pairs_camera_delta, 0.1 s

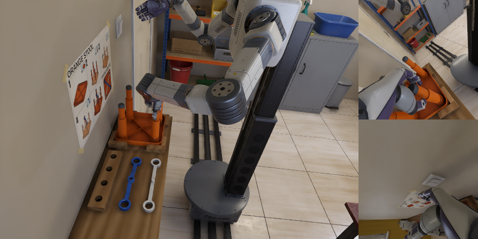R -126 -494 1072, -1 51 -86, -94 28 18, 96, tips 15 -12 123, 21 106 124, 4 106 125, -13 107 122, -28 104 102. L -101 -25 1071, -10 79 61, -10 60 -79, 34, tips 15 -22 124, 24 -72 126, 6 -71 125, -10 -41 63, -21 -39 57. Base. Camera 839, 10 -78 -62

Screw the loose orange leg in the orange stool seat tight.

R: position x=+0 y=+0 z=+0 | L: position x=+0 y=+1 z=-1 rotation rx=+2.7 ry=-18.3 rz=-13.8 grip=-1 thumb thumb_x=+0 thumb_y=+0 thumb_z=+0 index index_x=+0 index_y=+0 index_z=+0 middle middle_x=+0 middle_y=+0 middle_z=+0 ring ring_x=+0 ring_y=+0 ring_z=+2 little little_x=+0 little_y=+0 little_z=+2
